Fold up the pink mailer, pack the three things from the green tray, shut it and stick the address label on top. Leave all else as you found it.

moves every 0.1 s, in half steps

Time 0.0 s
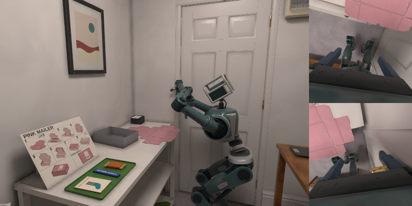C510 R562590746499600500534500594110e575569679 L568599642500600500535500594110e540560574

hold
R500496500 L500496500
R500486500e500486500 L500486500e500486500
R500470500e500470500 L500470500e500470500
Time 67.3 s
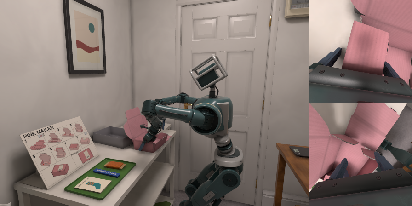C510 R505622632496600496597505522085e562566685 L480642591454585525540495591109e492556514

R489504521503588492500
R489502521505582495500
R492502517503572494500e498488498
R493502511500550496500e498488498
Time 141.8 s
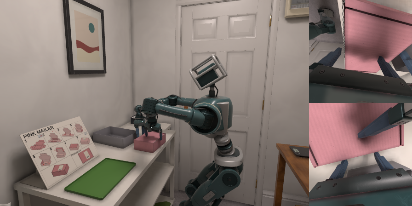C510 R472632619508597477460482410080e537566655 L499629604508592538410489543109e493552512

hold
hold
R494458515502500500460 L500504500498500498460
R492418535508500501460 L500492500500500500460
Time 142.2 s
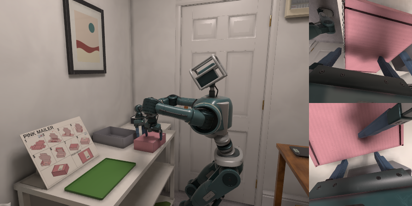C510 R471629620508597478460483410080e537564655 L499629604507592539410489543108e493552512

R497426570518500502460 L498462498500502500460
R508456602526500501465 L493436495498504500460
R512474618530500502500 L470446480496512501460
R513482621532498502500 L450468464494522503460
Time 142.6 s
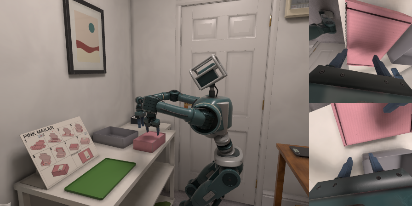C510 R472617640506600495460498409044e541556660 L496619602507593537413488547072e494549508

R513484621534500502500 L439484454492526503460
R513484621532500502500 L437492454491526505460
R515490623532500502500 L437496452491528505460
R515498621534500502500 L437496452489528505460e499508494
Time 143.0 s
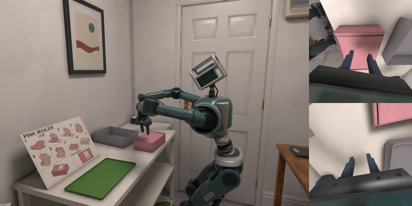C510 R476614667505598519460520411036e547552667 L482616592511595530424489564036e494552503

R516508619534500502500 L433496451491528507464e500500496
R516514619532500502500 L435496454491528507500
R518518619532500502500 L435494452491528505500
R518520619532498504500e518518530 L435494454491528505500
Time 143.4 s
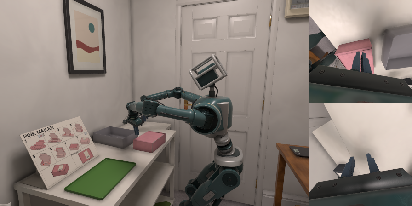C510 R480616693504590543459540418036e551552672 L468615581513597521440491580000e494553503

R516518619532498504500e520530533 L435496452489528507500
R516518617532500502500e515536526 L441496456491526507500
R516518617534500502500e513542524 L463496473496516503500
R516516617534500504500e514536520 L487498490
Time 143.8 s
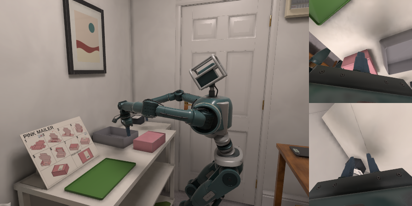C510 R483620719502577564459559430036e555560678 L456614573512598514455493589000e493554505

R518516617532500504500e512542518
R517514609530500504500
R508510565520500502500
R502502520
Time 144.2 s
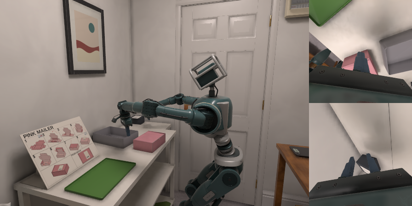C510 R487623741501563578457571443036e556567680 L456614573512598513456493589000e493554505

hold
hold
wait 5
B500499501
B500495505
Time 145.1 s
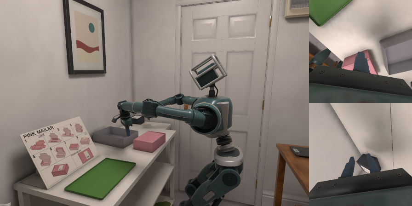C510 R487623741500562578457571444036e556567681 L456614573512598513455493589000e493554505

B501489512
R500500500 B502482518
B503477522
B503473526
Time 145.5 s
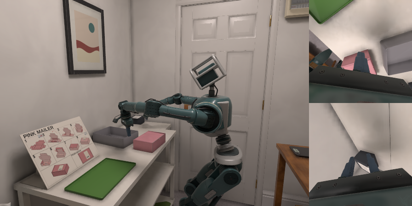C510 R480623742497562578460571442036e552567685 L457614573511598514451493587000e498554506

B503470530
B504468534
B504466535
B504465535
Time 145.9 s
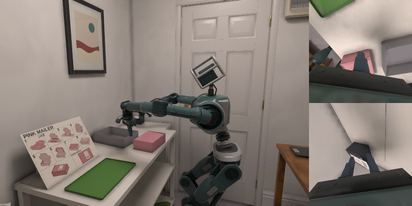C510 R465623743489562577466571438036e543567693 L460614572510598515443493582000e507554510

B504465535
B504467534
B504470531
B503473528
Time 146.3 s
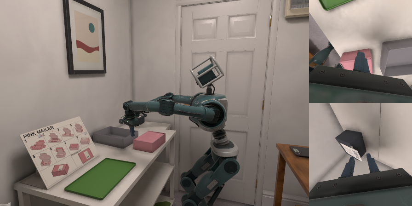C510 R451623742481562576473571435036e533567701 L463614572508598516434493575000e517554515

B503477524
B502482518
B501487513
B501493507
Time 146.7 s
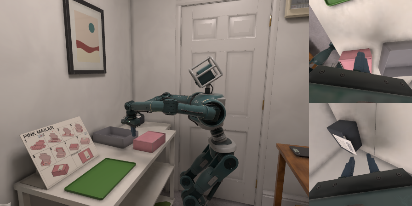C510 R442623742476562574477571433036e527567705 L465614572507598516430493571000e522554519

L500500500
hold
hold
hold
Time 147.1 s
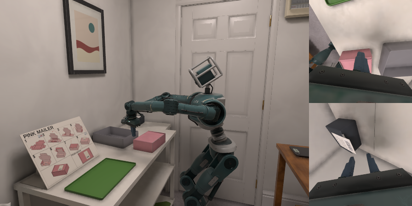C510 R442623741476562574477571433036e527567706 L465614572507598516430493571000e522554519

hold
hold
R504506521
R507514539500498500500
R508518547
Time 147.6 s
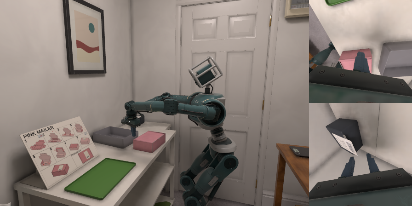C510 R443624746476562574477571433036e528568707 L465614572507598516430493571000e522554519

R507514545
R507506539
R508504531
R510502530
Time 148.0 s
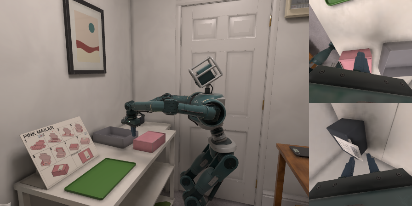C510 R444627754475562574477571433036e529570710 L465614572507598516430493571000e522554519

R509500527
R504498515
R501500504
hold
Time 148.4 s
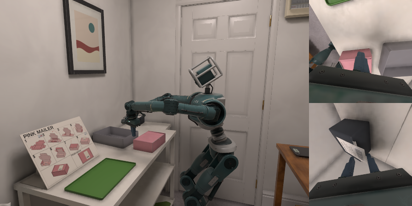C510 R446627758475562574477571433036e530570712 L465614572507598516430493571000e522554519

hold
R500498500500500500464
R500494500
R500492502
R502494502
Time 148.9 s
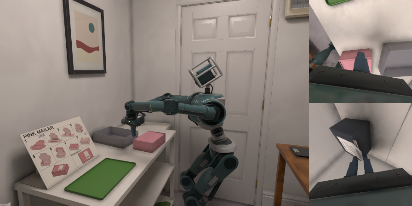C510 R446626758475562574478571433013e531569712 L465614572507598516430493571000e522554519

R502496502
hold
hold
R499504494
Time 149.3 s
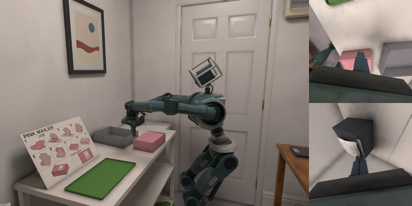C510 R446624759475561575477572434000e531569713 L465614572507598516430493571000e522554519

R500492498
R501474506
R504458517
R507454521
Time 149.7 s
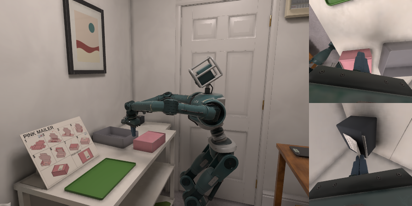C510 R446619760475562574478571433000e532566714 L465614572507598516430493571000e522554519

R509450525
R510444530
R512438534
R513436526500498500500
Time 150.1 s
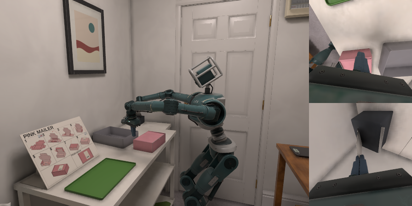C510 R449607767475562574478571433000e536561718 L465614572507598516430493571000e522554519

R520448484500488500500
R528464437500478500500
R534478405500474500500e561480548
R534488387500472500500
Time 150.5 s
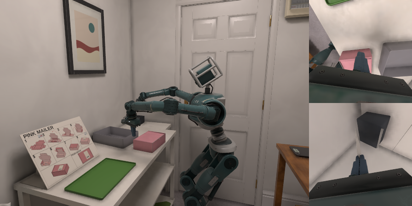C510 R454598756465562570487571430000e547554727 L465614572507598516430493571000e522554519

R533494381498470500500
R533496377498468498500
R535496377498468498500
R535498377498470500500
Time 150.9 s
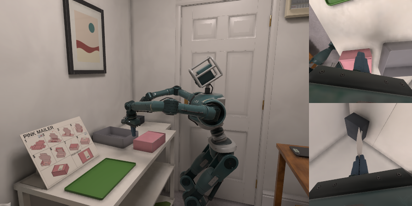C510 R462597729450563559505570429000e555553732 L465614572507598516430493571000e522554519

R533496377498470500500e504486499
R533498377498468498500e499482494
R535496375500468498500e491486491
R535496375500468500500e484486486
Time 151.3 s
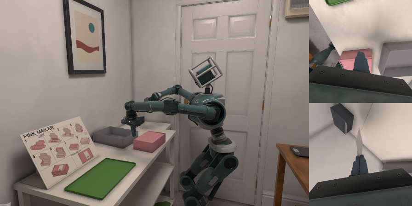C510 R470595702437563546521570432000e555550731 L465614572507598516430493571000e522554519

R535498375498470500500e476482479
R535498375498470498500e471480474
R534500375498468498500e466480468
R532504375498466500500e461480459
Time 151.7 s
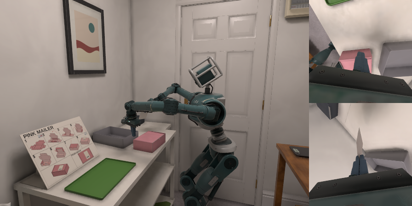C510 R477595675429564529537570438000e549546725 L465614572507598516430493571000e522554519

R530510375498466500500
R528514372498466498500
R526516372498466498500e449488437
R528516372498466500500e450488431
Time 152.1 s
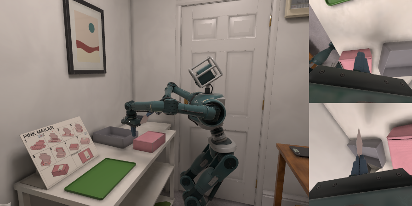C510 R483597647424564510552569449000e538543713 L465614572507598516430493571000e522554519

R528514374498466500500e452494428
R528516374498466500500e455500424
R527514382498468500500e462502429
R523512396498472500500
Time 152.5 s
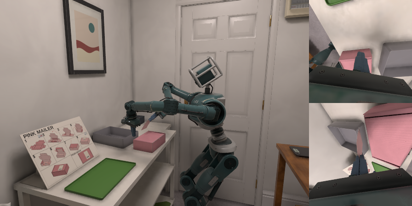C510 R489601620424564490563568463000e528542696 L465614572507598516430493571000e522554519

R517508430500480500500
R509504461500488500500
R504502484
R500500496
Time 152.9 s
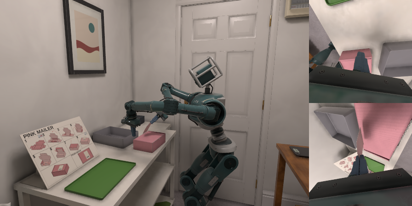C510 R492602609426564482566568470000e525543690 L465614572507598516430493571000e522554519

hold
hold
hold
hold
R500510500
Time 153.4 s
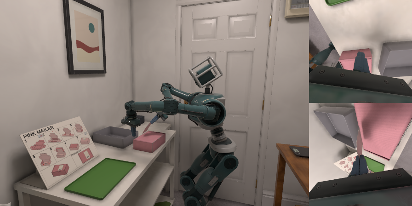C510 R491602609426564482566568470000e525543690 L465614572507598516430493571000e522554519

R500522500500502500500 L501500506498498500500
R500526502 L513504544494486499500
R500526500500502500500 L524506586488472501500
R513528494 L529506604484466500500
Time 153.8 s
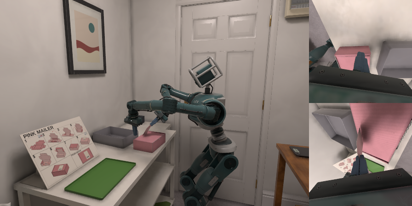C510 R491607609425564483566568469000e523546688 L467615582506599512423497563000e520553524

R526532487 L531508605484466500500
R532538486e488514468 L536512601486472500500e484482581
R530540488 L540514602490478501500e488486579
R521540491 L547520596e492496567
